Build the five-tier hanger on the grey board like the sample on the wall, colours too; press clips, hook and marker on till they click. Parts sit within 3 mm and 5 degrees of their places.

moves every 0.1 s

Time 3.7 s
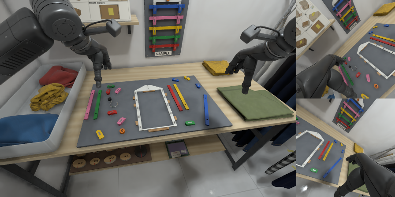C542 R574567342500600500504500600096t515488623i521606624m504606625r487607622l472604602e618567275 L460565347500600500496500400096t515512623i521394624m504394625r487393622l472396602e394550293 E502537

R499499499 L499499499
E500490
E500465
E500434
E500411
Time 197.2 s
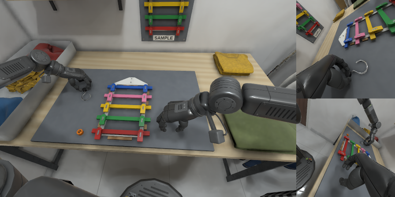C551 R520614299499600501402499522032t515523625i524570626m506571626r490540566l479539560e612556266 L410629368500600500409500458017t515470625i524437626m506438625r490460566l479461560e377561287 E518547

R560494466499507499500e544493441 Lt500501500i499500500m500504501
R561494466499507500500e540497433 L500494498m500504501
R560494465499507500500 L501488497500499500500i500499500m500505500
R557494467499507499500 L505479499501494500500t500499500m500506500
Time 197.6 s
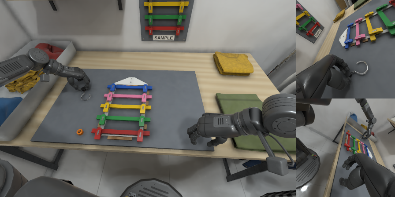C551 R541612288499600501405499531032t515523625i524570626m506571626r490540566l479539560e629554239 L410628368500600500410500457017t515471625i523437626m506442626r490460566l479461560e376560287 E518547

R550494472499506499500 L511475501501488500500m500501500
R538496479 L518477505500478500500t500492498i499504499m500503498r500500499l500500499
R524497487500502500500 L525483507500469500500t501487496i499508498m500505497r500500497l500500497
R512498494 L529490509500465500500t500495500i500506500m500505500r500500501l500501500
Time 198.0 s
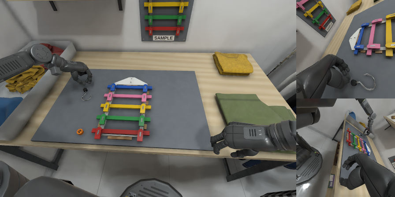C551 R557610279500600501407499537032t515523625i524570626m506571626r490540566l479539560e634555217 L418619370499600500429499429002t516462622i523442625m506448624r490460564l479461558e374558284 E518547

L529496508500466500500r500500501l500500501
R501500500 L528499508500467500500i500503501
L527500508500467500500t500498501i500505500
L529499509500465500500t500496500i500506500
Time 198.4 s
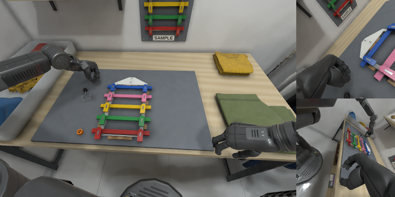C551 R558610278500600500407500537032t515523625i524570626m506571626r490540566l479539560e634555216 L429619373499600499468499405000t515463624i524446626m506449625r490460566l479461560e376558286 E518547

L531499509500461500500t500495500
L535498511501457500500t500495500
L537499512501453500500t500493498i499504498m500504498r500500499l500500499
L539499513501451500500t501485494i498508496m499507496r500500497l500500497
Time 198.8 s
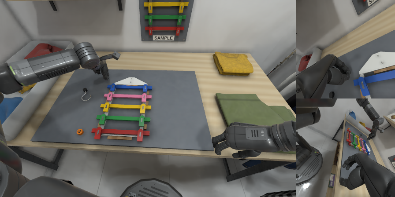C551 R558610278500600500407500537032t515523625i524570626m506571626r490540566l479539560e634555216 L443618378500600500527499404000t515458624i524450625m506450625r490460565l479461559e386561301 E518547

L540499512500450500500i498507497l501500497e562508551
L541499512500449501500t501495498i499503499m500503499r500500497l501499497e571503548
L540499512500449501500t500498500i499501500m500501500r500500497l501499498e578503542
L540499511500449500500l500500498e582506533
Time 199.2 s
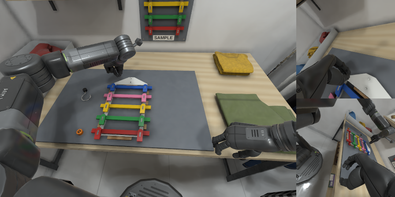C551 R557610278500600500407500537032t515523625i524570626m506571626r490540566l479539560e634555216 L457618382500600500578500437000t515458624i524450625m506450625r490460562l479460556e413564319 E518547

L537499509499453500500t500497499r500499498l500500498e580506523
L533500508499458500500r499499499e576504514
L524502505500469500500
L515504503501481500500l500500501
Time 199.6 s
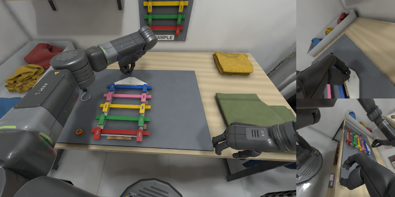C551 R557610278500600500407500537032t515523625i524570626m506571626r490540566l479539560e633555215 L471619386500600500600500493000t515458624i524450625m506450625r490459560l479460554e442565325 E518547

L505507501501491500500
L500508501500497500500
L498505500
hold
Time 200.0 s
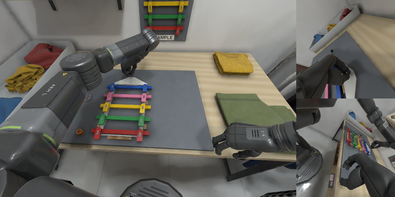C551 R557610278500600500407500537032t515523625i524570626m506571626r490540566l479539560e634555215 L472621386500600500600500499000t515458624i524450625m506450625r490459560l478460555e448567325 E518547

hold
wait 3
R498499500 L498500500
hold
R498499500
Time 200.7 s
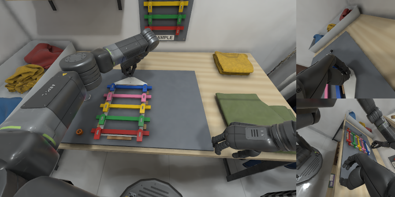C551 R557610278500600500407500537032t515523625i524570626m506571626r490540566l479539560e633555216 L472622386500600500600500498000t515458624i524450625m506450625r490459560l478460555e447567325 E518547

hold
L499499499
hold
L499496499t500499499i500500499m500500499r500500501
L499491499t500507500i501492500m501492500r500500502l500500502
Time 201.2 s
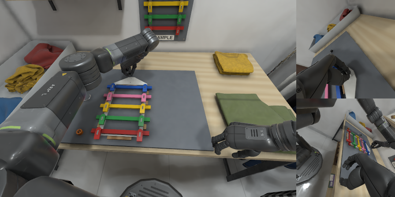C551 R557610278500600500407500537032t515523625i524570626m506571626r490540566l479539560e633555216 L472621386500600500600500498000t515459624i524449625m506450625r490459561l478460555e447567325 E518547

L499486499t500515500i502483501m501483500r500499503
L499485499t500517501i500482501m500481501r500499503l500500503
L499485499i499487500r500500502
L499485500m500494500r500500502
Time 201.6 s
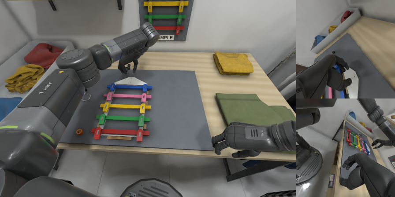C551 R557610278500600500407500537032t515523625i524570626m506571626r490540566l479539560e633555216 L472615386500600500600500498029t515475625i524431626m506430626r490459564l478460558e446565326 E518547

L499488500r500501501
Lt500501500r500501501l501501501
Lr500501501
hold
hold
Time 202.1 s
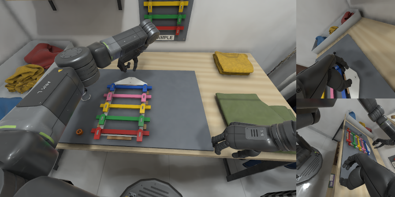C551 R557610278500600500407500537032t515523625i524570626m506571626r490540566l479539560e633555216 L472613386500600500600500498032t515476625i523430625m507430625r490460566l479461559e446563326 E518547

L495499497500505501500
L490499496500512501500e475494498
L479500494500524500500e453490497
L471500491500535499500e435490491
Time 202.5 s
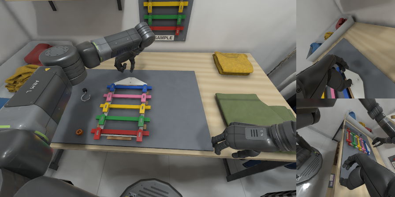C551 R557610278500600500407500537032t515523625i524570626m506571626r490540566l479539560e633555216 L466614385500600500597501475032t515476625i523430625m507430625r490460566l479461559e437561325 E518547

L463502487500544500500e422494482
L461501487500549500500e420494473
L461502486499550500500e422499464
L462501486499550499500e429499458
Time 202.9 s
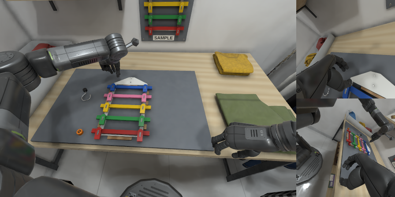C551 R557610278500600500407500537032t515523625i524570626m506571626r490540566l479539560e634555216 L452615380500600500560500420032t515476625i523430625m507430625r490460566l479461559e406560316 E518547

L462501486500550500500
L462501487500550500500
L463501487500548500500
L465501488500544499500
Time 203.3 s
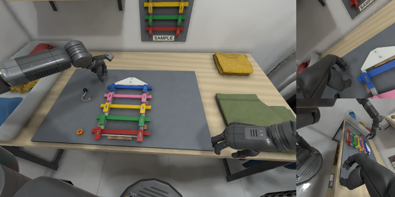C551 R557610279500600500407500537032t515523625i524570626m506571626r490540566l479539560e634555217 L438616376499600500504500400032t515476625i523430625m507430625r490460566l479461559e383559297 E518547

L469500490500541499500
L471501492500537499500
L473500492500535500500
L473500492500534500500
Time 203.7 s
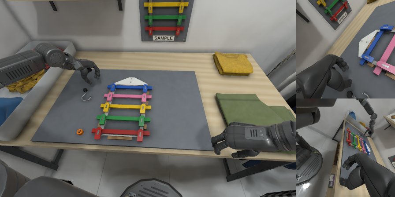C551 R557610279500600500407500537032t515523625i524570626m506571626r490540566l479539560e634555217 L426617372500600500453500412032t515476625i523430625m507430625r490460566l479461559e375558285 E518547

L474500492500535500500
L473501491500536500500
L474501491500537500500
L480505492500530500500
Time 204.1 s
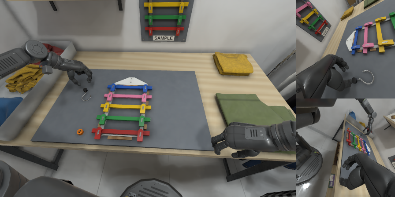C551 R557610279500600500407500537032t515523625i524570626m506571626r490540566l479539560e634555217 L415617368499600500417499445032t515476625i523430625m507430625r490460566l479461559e374558284 E518547

L487509495501521499500
L493509497500511500500
L498505499
hold
